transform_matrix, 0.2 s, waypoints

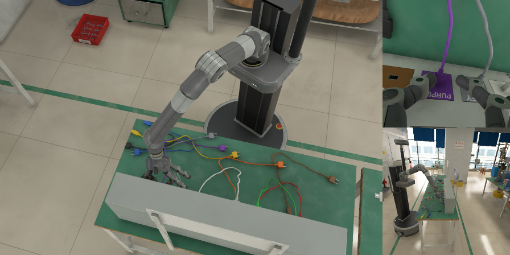R 778 8 892, 28 27 -92, -59 81 6, 32, tips 0 -29 176, 30 125 157, 0 27 178, -30 115 165. Base. Camera 1091 554 2471, -35 -35 -87, -64 77 -5
matrix: -0.758 -0.589 0.279 0.778 -0.526 0.806 0.271 0.008 -0.384 0.059 -0.921 0.892; gripper: 0.032; thumb: 0.000 -0.029 0.176; index: 0.030 0.125 0.157; middle: 0.000 0.027 0.178; ring: -0.030 0.115 0.165
base: 0.000 0.000 0.000

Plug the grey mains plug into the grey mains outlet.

matrix: -0.427 -0.896 0.125 0.689 -0.822 0.442 0.360 0.000 -0.378 0.051 -0.925 0.910; gripper: 0.047; thumb: 0.000 -0.037 0.176; middle: 0.000 0.034 0.178; ring: -0.030 0.122 0.160
